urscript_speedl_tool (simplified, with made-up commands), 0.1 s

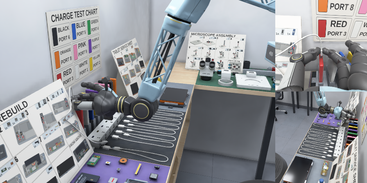R -232 388 921, -94 4 33, 33 2 94, 0, tips 0 -12 173, 30 86 178, 0 11 176, -30 64 179. Base. Camera 574, 0 36 93, 100 -1 0

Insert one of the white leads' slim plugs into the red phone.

speedl(in_tool([-0.008, -0.002, 0.000, 0.00, 0.00, 0.00]), a=5)
rq_move(255)
set_thumb([0.000, 0.000, 0.000])
set_index([0.000, 0.000, 0.000])
set_middle([0.000, 0.000, 0.000])
set_ring([0.000, 0.000, 0.000])
set_base([0.000, 0.000, 0.00])
